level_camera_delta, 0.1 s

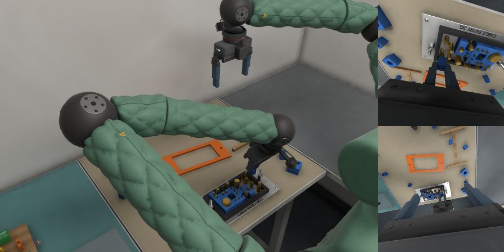R 124 511 909, 0 100 0, 80 0 60, 110. L 196 758 765, -20 94 28, -80 0 -59, 20. Camera 1653, -1 61 79, 100 1 0

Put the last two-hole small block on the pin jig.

R501500500500500500500 L501502500500500500480
